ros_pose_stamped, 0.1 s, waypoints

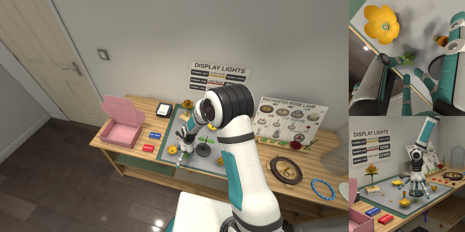R 465 232 73, 0 0 -100, -1 -100 0, 36, tips 0 -27 147, 113 -36 129, 15 21 147, -16 21 147, -113 -36 129. Base. Camera 19 207 937, 64 16 -75, 24 -97 0
pose: {position: {x: 0.4654, y: 0.2321, z: 0.0732}, orientation: {x: 1.000, y: -0.006, z: -0.002, w: 0.001}}
gripper: {position: 0.0364}
thumb: {thumb_x: 0.0000, thumb_y: -0.0265, thumb_z: 0.1468}
index: {index_x: 0.1125, index_y: -0.0364, index_z: 0.1293}
middle: {middle_x: 0.0153, middle_y: 0.0208, middle_z: 0.1469}
ring: {ring_x: -0.0157, ring_y: 0.0210, ring_z: 0.1472}
little: {little_x: -0.1129, little_y: -0.0361, little_z: 0.1288}
base: {forward: 0.0000, left: 0.0000, turn_left: 0.000}

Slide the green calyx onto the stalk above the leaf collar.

pose: {position: {x: 0.4677, y: 0.2326, z: 0.0575}, orientation: {x: 1.000, y: -0.004, z: 0.000, w: 0.004}}
gripper: {position: 0.0360}
thumb: {thumb_x: 0.0000, thumb_y: -0.0267, thumb_z: 0.1467}
index: {index_x: 0.1121, index_y: -0.0362, index_z: 0.1295}
middle: {middle_x: 0.0153, middle_y: 0.0207, middle_z: 0.1470}
ring: {ring_x: -0.0157, ring_y: 0.0209, ring_z: 0.1472}
little: {little_x: -0.1120, little_y: -0.0369, little_z: 0.1294}
base: {forward: -0.0005, left: -0.0003, turn_left: 0.000}
